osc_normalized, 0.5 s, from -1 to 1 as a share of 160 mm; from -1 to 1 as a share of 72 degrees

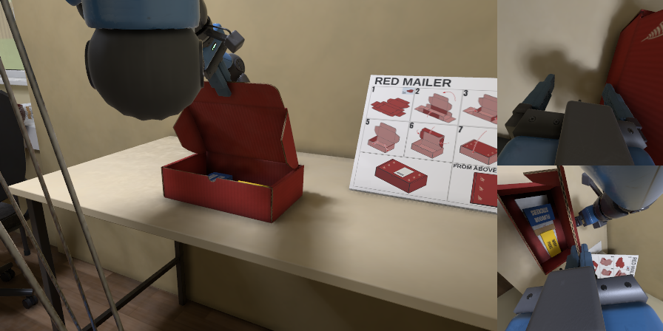R 472 3 253, 66 6 -75, 74 6 67, 7. L 642 16 76, 17 -33 -93, -98 -13 -13, 94. Base. Camera -130 -459 325, 79 53 -30, 56 -83 0

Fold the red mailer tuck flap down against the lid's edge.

[-0.082, -0.010, -0.097, 0.019, -0.281, -0.003, 0.91, 0.000, 0.000, 0.000, 0.000, 0.000, 0.000, -1.00, 0.000, 0.000, 0.000]
